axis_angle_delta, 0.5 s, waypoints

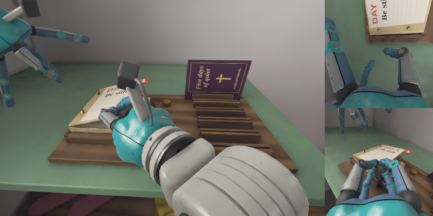R 368 135 74, 65 74 -17, 56 -62 -55, 5, tips 0 -9 123, 9 0 123, 0 9 123, -9 0 123. L 425 301 112, 41 -30 -86, -64 -77 -3, 31, tips 0 23 123, 96 0 108, 0 -22 123, -96 0 108. Base. Head 12 34. Camera 164 18 233, 82 17 -55, 20 -98 0

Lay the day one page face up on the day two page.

right position: -1.8 -1.4 0.8; rotation: -0.42 -0.62 0.67 3.4; gripper: 2.1; thumb: 0.0 -0.7 0.0; index: 0.8 0.0 0.0; middle: 0.0 0.9 0.0; ring: -0.9 0.0 0.0
left position: 0.0 0.0 0.0; rotation: 0.17 -0.80 -0.58 0.2; gripper: 3.2; thumb: 0.0 0.0 0.0; index: 0.1 0.0 0.0; middle: 0.0 0.0 0.0; ring: -0.1 0.0 0.0
base: 0.0 0.0 0.0
head: -0.2 -0.2
